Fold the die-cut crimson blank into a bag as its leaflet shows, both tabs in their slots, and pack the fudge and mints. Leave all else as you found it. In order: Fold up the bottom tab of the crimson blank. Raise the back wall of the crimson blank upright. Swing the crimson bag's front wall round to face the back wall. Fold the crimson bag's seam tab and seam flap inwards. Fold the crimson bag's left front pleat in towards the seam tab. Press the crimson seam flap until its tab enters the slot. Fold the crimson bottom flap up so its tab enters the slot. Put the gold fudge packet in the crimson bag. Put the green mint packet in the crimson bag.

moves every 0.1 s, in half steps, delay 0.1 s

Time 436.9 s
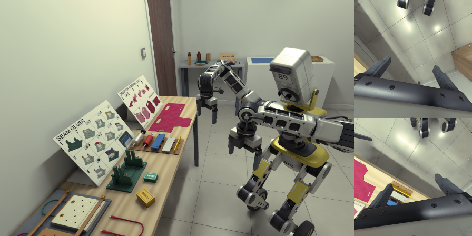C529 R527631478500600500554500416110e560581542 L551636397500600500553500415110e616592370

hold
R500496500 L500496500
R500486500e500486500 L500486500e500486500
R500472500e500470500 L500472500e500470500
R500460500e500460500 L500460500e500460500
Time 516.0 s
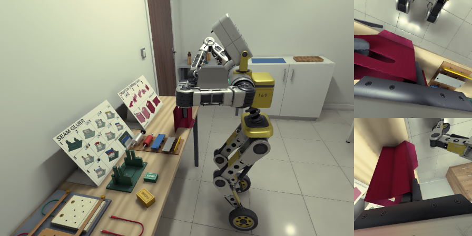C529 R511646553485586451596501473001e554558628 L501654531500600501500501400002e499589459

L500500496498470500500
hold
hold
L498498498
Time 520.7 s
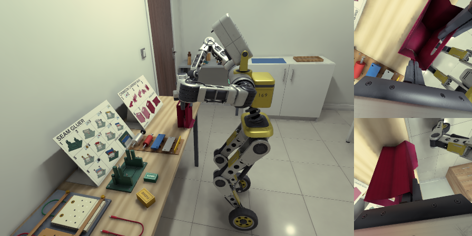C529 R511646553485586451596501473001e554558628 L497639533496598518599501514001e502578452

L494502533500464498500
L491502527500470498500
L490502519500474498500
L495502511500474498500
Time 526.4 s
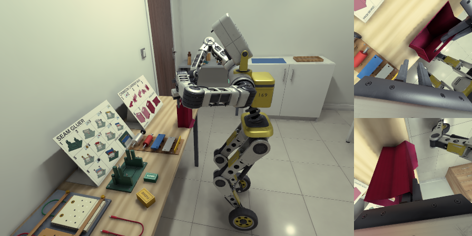C529 R511646553486586452596501473001e554558628 L496635524493596529596499527024e507582437

L542580481504452501500e506518481
L548588484504442501500
L551590492506440503500
L549588504509444505500
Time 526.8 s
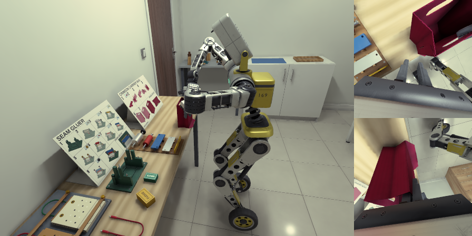C529 R511646553485586452596501473001e554558628 L508656521478594527575499566024e506588436

L547584518509448511503
L544580533510450517500
L542574545513454521506
L535568552515460522500
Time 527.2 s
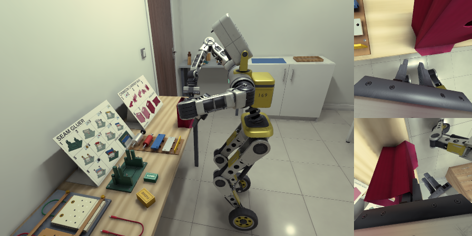C529 R511646553486586452596501473001e554558628 L518673529458588523548500588033e500606456

L525558555515466524510e506586618
L515544557513474525500e514554617
L503534558509480527513e516522617
L495526559507484527500e522502616
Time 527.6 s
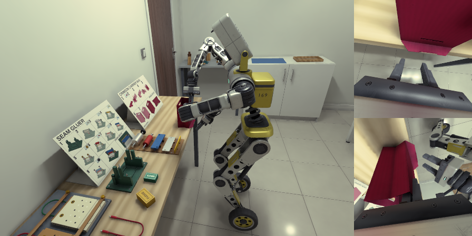C529 R511646553486586452596501473001e554558628 L520682541437575520531500595056e502619481

L493516545507488521500e521494588
L494506521
L497502504
hold
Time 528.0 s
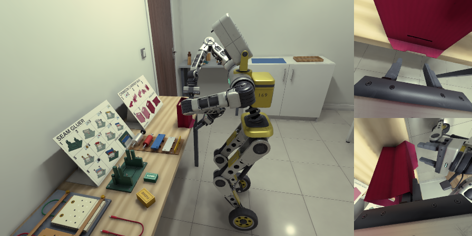C529 R511646553486586452596501473001e554558628 L520683546432570519527500596056e505618493

hold
L488490503e495476505
L478478505500498500500e491456509
L482476504e493464505
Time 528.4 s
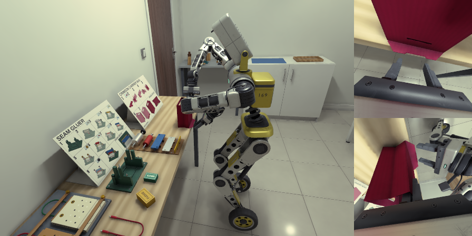C529 R511646553486586452596501473001e554558628 L517680546431570519527500596056e504613494

L492478503e496480500
L496480500502500504500e501484508
L494482501503500512500e505478522
L492486503504500516500e507482527
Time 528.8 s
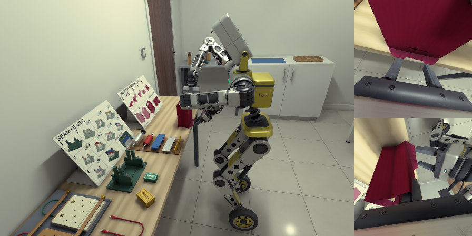C529 R511646553485586452596501473001e554558628 L516677546429567519526500596056e504609496

R502516500 L488488503504500518500e509486527
L488490503504500518500
L488490503506500517500
L492492503506500515500
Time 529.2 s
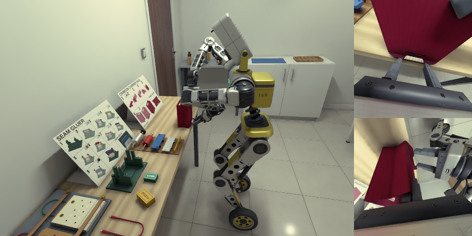C529 R511646553485586452596501473001e554558628 L514674547420556522526500596056e505607500

L494492501504500514500
R502508500 L496492500501500510500
R502502500 L496494500501500506500
R502498500 L496498500500500504500
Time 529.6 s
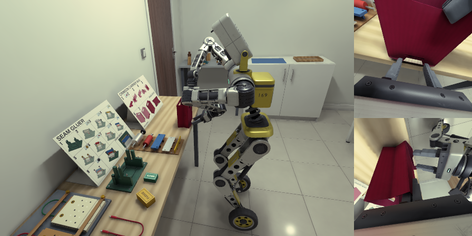C529 R511646553486586452596501473001e554558628 L514672547417550523527500596056e506608502

R502496500 L496498500
hold
hold
hold
L496502500
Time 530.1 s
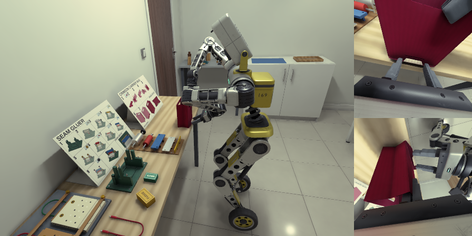C529 R511645553486586452596501473001e554558628 L513672547416550523527500596056e506608503

L494502501
L492502501
L492502501
L492502501
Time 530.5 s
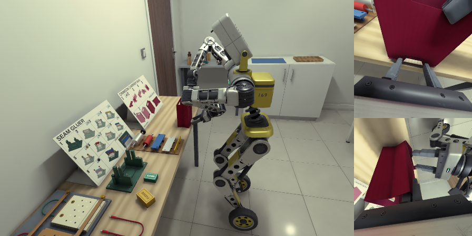C529 R511645553485586452596501473001e554558628 L513672548416550523527500596056e506607502

L490502501
L490504503
L490506503
L490506501
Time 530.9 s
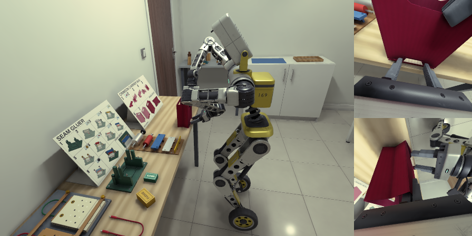C529 R511645553485586452596502473001e554558628 L511672548416549523526500596056e506607502

R504504498 L490508501
L490510501
L490510501
R502502500
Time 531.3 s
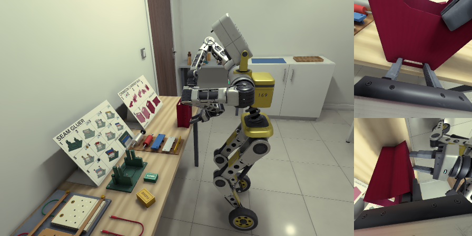C529 R511645553485586452596502473001e554558628 L510672548416549523527500596056e506606501

L494510501
R504502500
hold
L498502498498498496500
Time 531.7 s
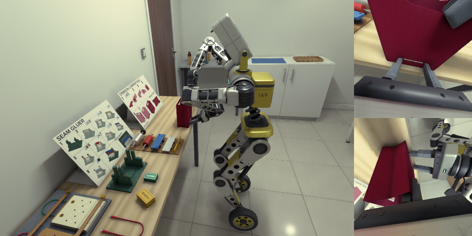C529 R511645553485586452596502473001e554558628 L510672548416549523527500596056e506607501

R500498500 L505498493494498485500
R492494503 L516492486490500471500
R481492506 L525482473484504454500e472456439
R471494508 L529470460481508444500
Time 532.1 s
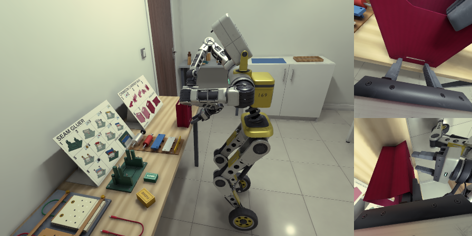C529 R509644554487587452596500473001e554559629 L513670545428567519527502596056e502602494

R467498508 L527464454481510444500
R469502508 L520462451482512448500
R479508507 L516462448482514452500
R486510504 L512462448484514456500
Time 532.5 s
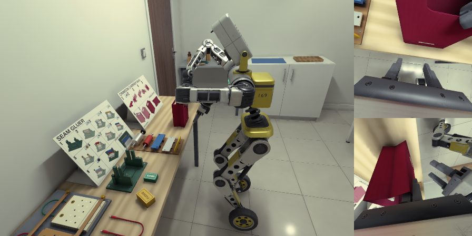C529 R503645555487587452596500474001e552562629 L518662535461591513537502593056e498591472

R492508501 L509468459489510463500
R498504500500500500523 L507478471495508474500
L502490486496504486500e505486475
Le501488496
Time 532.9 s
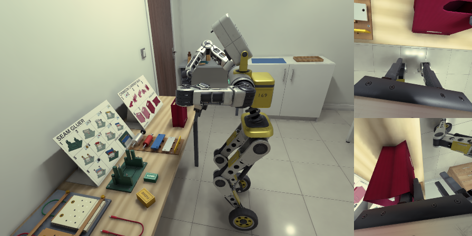C529 R502646555487586451596500474024e551563629 L519657528481598510542499591056e499587459

L500500500
R500496504 L500500500500500500500
R504472516
R508444529 L500500500
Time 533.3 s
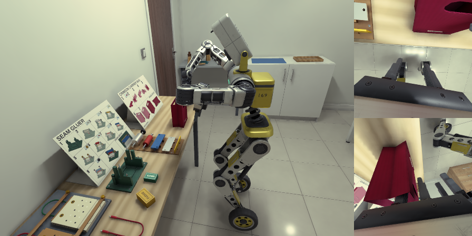C529 R502643557487587452596500474024e553563630 L519657528482598510543499590056e499587459

R511432537
R510438535e547508535
R507462521e527514525
Re507508509
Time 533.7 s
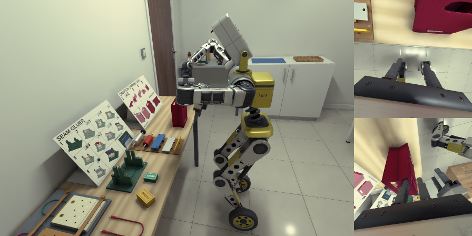C529 R504631564487587452596500474024e562563637 L519657528481598510542499591056e499587459

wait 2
R500500500
hold
R500498502 L500500498
R503486512502500500500 L492494483500502498500
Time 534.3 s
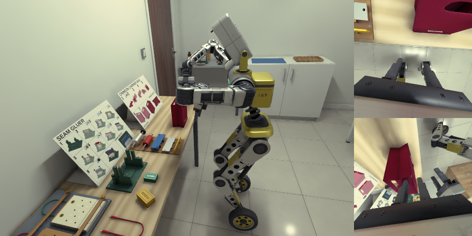C529 R504631564487587452596500474024e562563637 L519657528481598510542499591056e499587459

R511472527504500500500 L481486464498504498503
R524462549512500497500e541508523 L471478441498504496500
R537462570519500494500e552508526 L465472426498504496500
R546466579523500493500e554512526 L462470418500506496500
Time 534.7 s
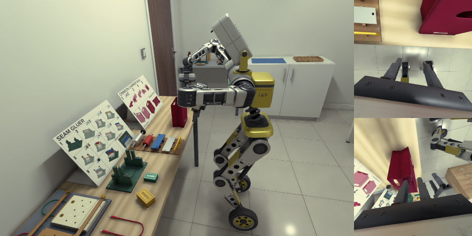C529 R508625572488590457596500473024e571564641 L514653518484598509545499589059e504585443

R550472582527500493500e549518524 L462472416500508498500
R551480584529500490500e547516520 L463474416500508500500
R553484586531500490500e540522517 L463476416500508500500
R555486586533500490500e536524516 L463478416502508500503
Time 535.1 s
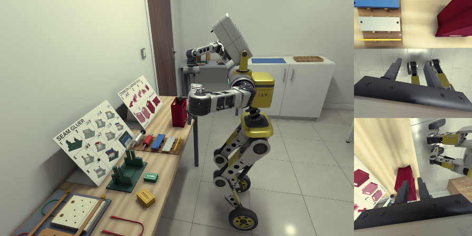C529 R520618592494597478596500473024e581568646 L505646498486598511550498586059e518585420

R553490584533500490500e536518514 L463478416502508502500
R545492569529500492500 L465480414502508504500
R532496550521500493500 L467482413505510505500
R517498526511500495500 L467484411505510507500
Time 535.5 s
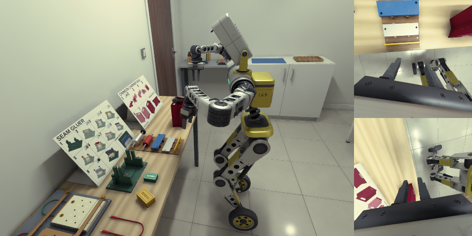C529 R529617607499600498596500473024e588572649 L498642479484598515556496583062e536590405

L467486415505508507500
L473490431505508505500
L482492450503506506500
L491496475
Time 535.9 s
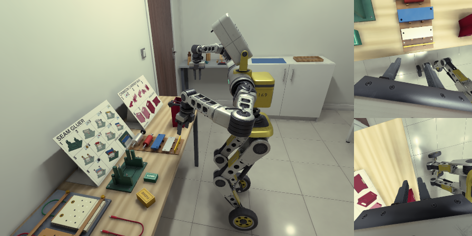C529 R530616608501600500596499473024e588572649 L493640465481596519560496580062e550595399

hold
L500500500500500500500
hold
hold
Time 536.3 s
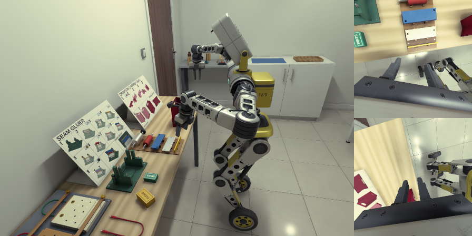C529 R530616608501600500596499473024e588572649 L492639463480596520561496579062e550595398

hold
B500500505
B500500515
R500500500 B500500527
B500500538
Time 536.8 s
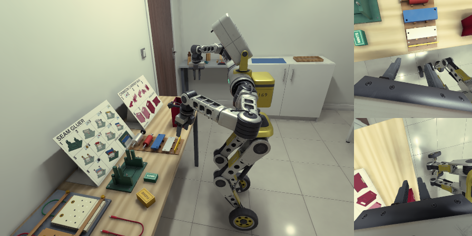C529 R527617606501600500597499476024e583572648 L494639460480596519558496581062e556595397

L502500498 B500500547
R498500498 B500500555
B500500563
R500500498500498500500 B500500569
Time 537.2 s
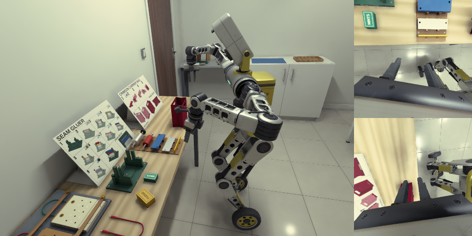C529 R513617592501600500600499493024e562572644 L507639443477596515543496590062e577595392

R500500500 B500500574
B500500577
B500500578
B500500578
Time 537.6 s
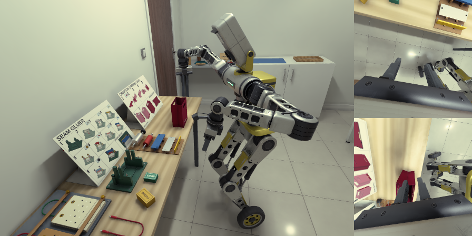C529 R499617572501600500599499517024e535572633 L527639424474596510521496598062e607595391

B500500577
B500500574
B500500569
B500500562
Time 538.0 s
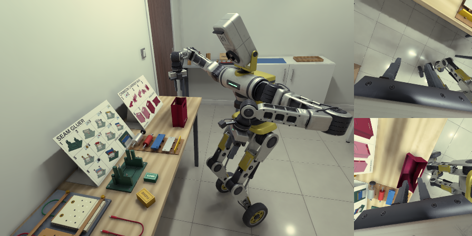C529 R490617549501600501592499539024e511572617 L550639412472596503499496600062e636595397

B500500555
B500500547
B500500537
R500500502 B500500526
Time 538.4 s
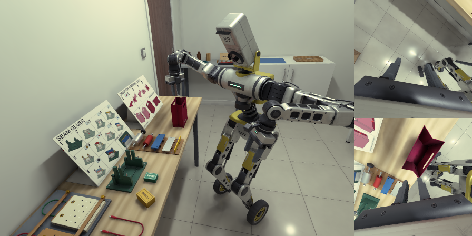C529 R488617533501600501586499552024e498572604 L567639406472596499484496599062e654595404

L498500500 B500500515
R500500502 B502500506
B512500501
R500500500500502500500 B528500499
